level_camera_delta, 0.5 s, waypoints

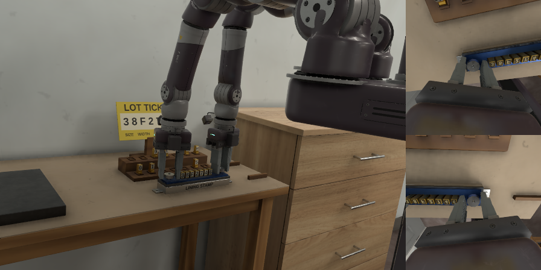R 83 319 1055, 1 100 0, 69 -1 73, 34. L -61 319 955, 0 100 0, 97 0 25, 34. Base. Camera 1147, 2 21 98, 100 -10 0

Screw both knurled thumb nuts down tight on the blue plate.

R500500500500501500485 L500500500500501500485 B500500500
